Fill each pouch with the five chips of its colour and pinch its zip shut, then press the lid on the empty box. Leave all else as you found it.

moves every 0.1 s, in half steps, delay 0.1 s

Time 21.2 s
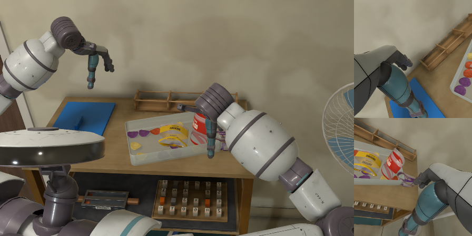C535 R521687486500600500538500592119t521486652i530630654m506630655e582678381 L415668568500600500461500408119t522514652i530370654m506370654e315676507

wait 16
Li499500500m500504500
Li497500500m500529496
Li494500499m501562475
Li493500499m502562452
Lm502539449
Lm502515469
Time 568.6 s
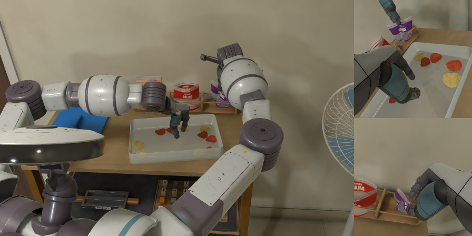C535 R536696592487598514535491593018t522538653i530577654m506577654e546662445 L491716536501600502446502416013t522465653i523418655m509446593e359664519

hold
hold
hold
hold
hold
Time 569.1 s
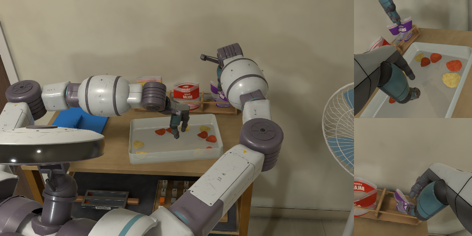C535 R536696592487598514535491593018t522538653i530577654m506577654e546662445 L491716536501600502446502416013t522465653i523418655m509446593e359664519

hold
hold
hold
hold
hold
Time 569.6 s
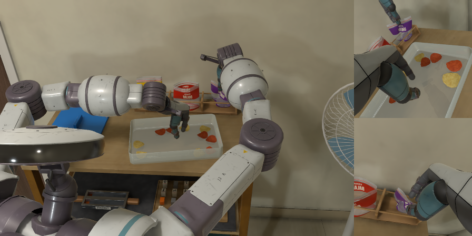C535 R536696592487598514535491593018t522538653i530577654m506577654e546662445 L491716536501600502446502416013t522465653i523418655m509446593e359664519

hold
hold
hold
hold
hold
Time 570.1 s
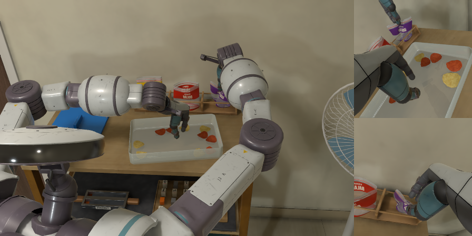C535 R536696592487598514535491593018t522538653i530577654m506577654e546662445 L491716536501600502446502416013t522465653i523418655m509446593e359664519

hold
hold
hold
hold
hold
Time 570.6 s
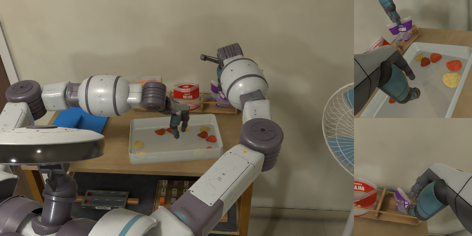C535 R536696592487598514535491593018t522538653i530577654m506577654e546662445 L491716536501600502446502416013t522465653i523418655m509446593e359664519

hold
R483498502t500502500i500499500m500498500
R468498503t500504500i500496500m500496500
R473498502m500496500
Rt499504500i500496500m500496500
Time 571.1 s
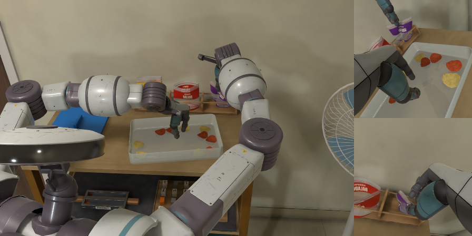C535 R533696592487598514535491593015t522540653i530576654m506575654e545661446 L491716536501600502446502416013t522465653i523418655m509446593e359664519

Rt499504500i500496500m500496500
Ri500496500m500496500
Rt500504500i500495500m500496500
Rt500504500i500495500m500496500
Rt500504500i500495500m500495500
